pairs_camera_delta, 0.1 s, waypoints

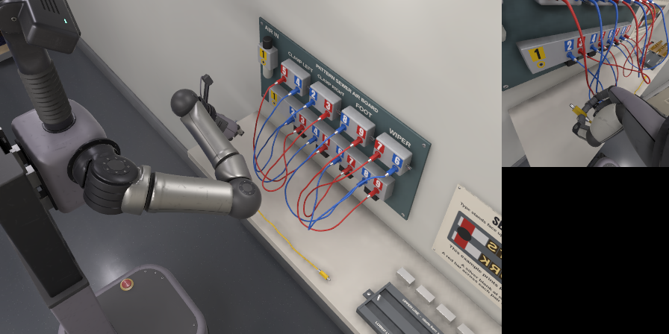R -53 -104 1540, 10 7 99, 85 52 -12, 1, tips 16 29 90, 16 47 92, 5 38 52, -8 37 46. Base. Camera 1269, -4 -63 -77

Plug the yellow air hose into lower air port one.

position x=+16 y=-9 z=+9 rotation rx=+0.2 ry=+3.0 rz=+6.4 grip=-1 thumb thumb_x=+1 thumb_y=+8 thumb_z=-4 index index_x=+2 index_y=-9 index_z=-6 middle middle_x=+0 middle_y=+0 middle_z=+0 ring ring_x=+0 ring_y=+0 ring_z=+0 | base forward=+0 left=+0 turn_left=+0.0
